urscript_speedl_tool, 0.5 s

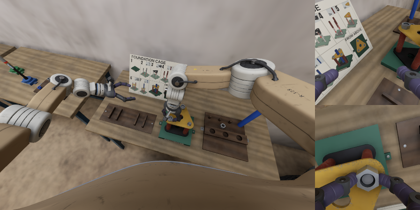R 74 603 297, 0 100 0, -84 0 54, 23, tips 0 -20 145, 0 20 146. L -152 522 423, 81 50 32, 37 0 -93, 83, tips 0 50 146, 0 -50 146. Base. Head -5 57. Camera 773, 0 84 54, 100 0 0

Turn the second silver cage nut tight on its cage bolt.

speedl(in_tool([0.000, 0.000, 0.000, 0.00, 0.00, 0.53]), a=5) # right
rq_move(238) # right
set_thumb([0.000, 0.000, 0.000]) # right
set_index([0.000, 0.000, 0.000]) # right
speedl(in_tool([0.000, 0.000, 0.000, 0.00, 0.00, 0.00]), a=5) # left
rq_move(87) # left
set_thumb([0.000, 0.000, 0.000]) # left
set_index([0.000, 0.000, 0.000]) # left
set_base([0.000, 0.000, 0.000])
set_head([0.00, 0.00])
